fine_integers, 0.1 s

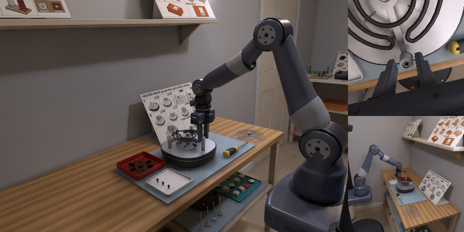R 516 8 136, 1 0 -100, -2 -100 0, 30. Base. Camera -108 803 571, 67 -67 -31, -72 -69 -5
51636,808,13570,31380,-372,180,2971,0,0,0

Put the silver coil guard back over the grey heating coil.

51634,741,14110,31390,-374,177,2971,6,7,-1
